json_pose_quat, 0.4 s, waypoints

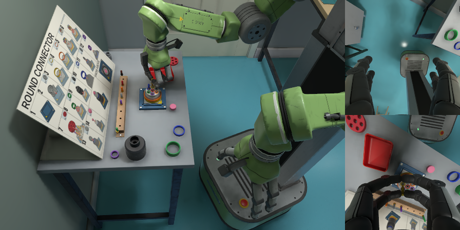R 441 -248 77, 0 0 -100, -16 99 0, 0, tips 18 -8 130, 18 5 130, -18 9 131, -18 -9 131. L 404 201 176, 0 0 -100, 0 -100 0, 126, tips 18 74 147, 18 -74 147, -18 -74 147, -18 74 147. Base. Camera 667 343 749, -26 -52 -81, -92 40 4
{"right": {"position": [0.441, -0.248, 0.077], "rotation": [0.002, 0.081, -0.997, 0.001], "gripper": 0.000, "thumb": [0.018, -0.008, 0.130], "index": [0.018, 0.005, 0.130], "middle": [-0.018, 0.009, 0.131], "ring": [-0.018, -0.009, 0.131]}, "left": {"position": [0.404, 0.201, 0.176], "rotation": [0.000, 1.000, 0.000, -0.001], "gripper": 0.126, "thumb": [0.018, 0.074, 0.147], "index": [0.018, -0.074, 0.147], "middle": [-0.018, -0.074, 0.147], "ring": [-0.018, 0.074, 0.147]}, "base": [0.000, 0.000, 0.000]}

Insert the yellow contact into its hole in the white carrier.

{"right": {"position": [0.440, -0.248, 0.075], "rotation": [0.002, 0.079, -0.997, 0.002], "thumb": [0.018, -0.006, 0.129], "index": [0.018, 0.004, 0.129], "middle": [-0.018, 0.006, 0.130], "ring": [-0.018, -0.006, 0.130]}, "left": {"rotation": [0.000, 1.000, 0.000, 0.000]}}
